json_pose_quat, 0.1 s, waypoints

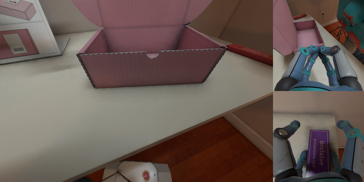R 805 -202 41, 71 30 -63, -13 -83 -55, 100, tips 0 -59 123, 59 0 124, 0 54 123, -53 0 124. L 356 174 179, -16 -90 -41, -74 -16 65, 3, tips 0 8 122, 6 0 123, 0 -8 122, -8 0 121. Base. Head 2 46. Camera 177 -16 136, 68 4 -73, 4 -100 -2
{"right": {"position": [0.805, -0.202, 0.041], "rotation": [0.239, -0.887, 0.170, -0.357], "gripper": 0.100, "thumb": [0.000, -0.059, 0.123], "index": [0.059, 0.000, 0.124], "middle": [0.000, 0.054, 0.123], "ring": [-0.053, 0.000, 0.124]}, "left": {"position": [0.356, 0.174, 0.179], "rotation": [0.519, 0.745, -0.386, 0.161], "gripper": 0.003, "thumb": [0.000, 0.008, 0.122], "index": [0.006, 0.000, 0.123], "middle": [0.000, -0.008, 0.122], "ring": [-0.008, 0.000, 0.121]}, "base": [0.000, 0.000, 0.000], "head": [0.039, 0.799]}

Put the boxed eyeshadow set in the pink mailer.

{"right": {"position": [0.804, -0.204, 0.036], "rotation": [0.236, -0.887, 0.172, -0.357], "gripper": 0.075, "thumb": [0.000, -0.044, 0.123], "index": [0.048, 0.000, 0.124], "middle": [0.000, 0.043, 0.123], "ring": [-0.044, 0.000, 0.124]}, "left": {"position": [0.357, 0.174, 0.179], "rotation": [0.517, 0.746, -0.387, 0.162], "gripper": 0.001, "thumb": [0.000, 0.007, 0.121], "index": [0.001, 0.000, 0.120], "middle": [0.000, -0.006, 0.121], "ring": [-0.006, 0.000, 0.120]}, "head": [0.034, 0.797]}
